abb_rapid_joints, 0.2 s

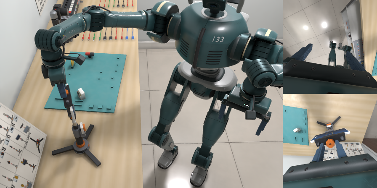R joints 109 36 -92 53 -83 106 -119, 580 -321 362, 1 1 -100, 67 74 1, 35. L joints 129 57 -107 112 -65 98 -127, 387 253 353, 0 0 -100, 0 -100 0, 110. Torso joints 375. Base. Camera 1003 269 1025, -59 -37 -71, -53 85 0
T_ROB_R: MoveAbsJ [108.6,35.8,-91.8,53.4,-82.9,105.8,-119.5], vmax, fine, tool0;
T_ROB_R: g_MoveTo 35.3;
T_ROB_L: MoveAbsJ [129.1,57.3,-106.7,112.0,-64.7,97.9,-126.5], vmax, fine, tool0;
T_ROB_L: g_MoveTo 110.0;
Set_torso [374.9];
Set_base [0.0,0.0,0.0];

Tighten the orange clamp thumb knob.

T_ROB_R: MoveAbsJ [108.4,35.7,-91.4,53.1,-83.2,106.0,-130.5], vmax, fine, tool0;
